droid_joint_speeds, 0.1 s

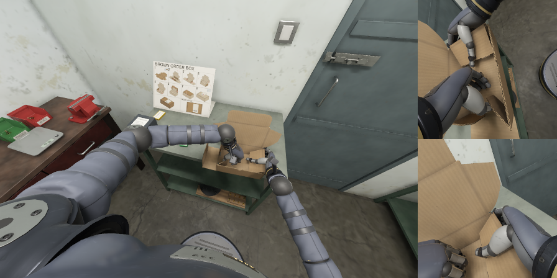R joints 3 18 -24 101 -4 -31 93, 569 -102 879, 49 71 -50, 83 -56 2, 79, tips 14 0 124, 21 94 125, 4 94 125, -12 95 121, -28 96 107. L joints 62 21 -85 88 61 -66 0, 496 15 863, -8 31 -95, -38 87 31, 36, tips 14 -19 124, 20 -68 124, 4 -72 125, -13 -75 122, -27 -77 109. Torso joints 766. Base. Head 15 50. Camera 123 21 1473, 62 17 -77, 26 -97 0

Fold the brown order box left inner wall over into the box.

[0.00, -0.01, 0.00, 0.01, -0.01, -0.01, 0.00, 0.18, 0.000, 0.000, 0.000, 0.000, 0.011, 0.003, 0.000, 0.000, 0.000, 0.000, 0.000, 0.000, 0.000, 0.000, 0.000, -0.09, 0.03, 0.06, 0.14, -0.30, -0.11, 0.76, 0.57, 0.000, 0.000, 0.000, 0.000, -0.012, -0.001, -0.010, -0.009, 0.002, 0.000, 0.000, 0.000, 0.000, 0.000, 0.000, 0.000, 0.000, 0.000, 0.00, 0.00, 0.00]
